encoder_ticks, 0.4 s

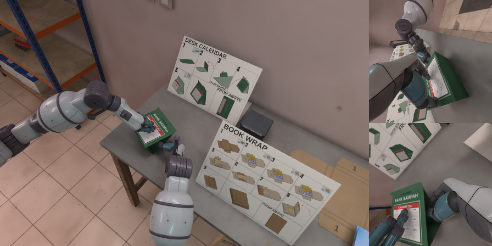R joints 78 8 -42 84 55 -70 90, 813 221 38, -23 89 -38, 78 -7 -62, 0, tips 22 50 153, 31 68 155, 6 65 154. L joints 69 50 -22 106 71 -68 -67, 806 313 107, 65 14 -75, -14 99 6, 39, tips 21 -16 153, 21 -97 154, 9 -54 93. Torso joints 388. Base. Camera 513 -287 958, 39 46 -79, 79 -61 3
2937,2137,1573,3001,2672,1247,3073,0,22,50,153,31,68,155,6,65,154,2829,2614,1802,3255,2851,1271,1286,39,21,-16,153,21,-97,154,9,-54,93,388,0,0,2048

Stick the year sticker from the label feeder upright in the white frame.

2937,2138,1573,3001,2672,1248,3071,0,21,64,147,30,55,149,6,62,153,2843,2599,1786,3268,2832,1260,1313,42,21,-16,153,22,-102,155,9,-54,92,388,0,0,2048
